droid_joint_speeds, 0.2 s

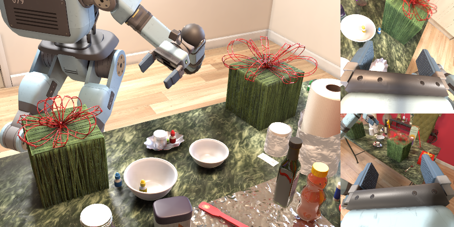R joints 46 39 -32 120 104 -47 135, 522 -109 1143, 15 99 -7, 95 -12 29, 94. L joints -19 45 54 117 -86 77 -21, 412 618 1027, 78 -41 -47, -37 -91 18, 94. Torso joints 227. Camera 1406 1011 1572, -80 -28 -54, -33 94 1

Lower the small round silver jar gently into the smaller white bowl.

[0.00, 0.00, 0.00, 0.00, 0.00, 0.00, 0.00, 0.00, -0.28, -0.07, -0.17, 0.14, -0.73, -0.17, 0.35, 0.36, 0.000]
